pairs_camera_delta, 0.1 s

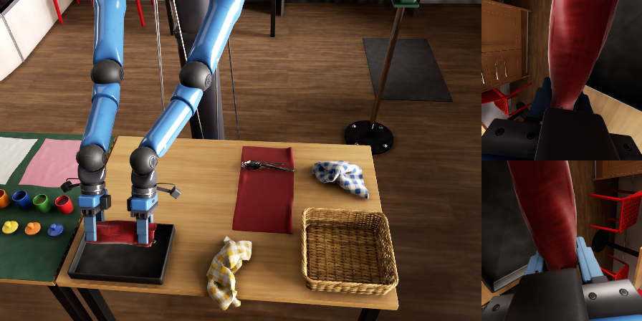R -421 210 1213, -2 98 21, -9 20 -97, 43. L -273 218 1201, -3 98 20, 10 -20 97, 31. Base. Camera 1156, -3 -70 -72

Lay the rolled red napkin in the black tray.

R: position x=+0 y=-1 z=+0 rotation rx=-0.1 ry=+0.0 rz=+0.0 grip=-6 | L: position x=+0 y=-1 z=+0 rotation rx=-0.1 ry=+0.0 rz=+0.0 grip=-5 | base forward=+0 left=-4 turn_left=-0.1
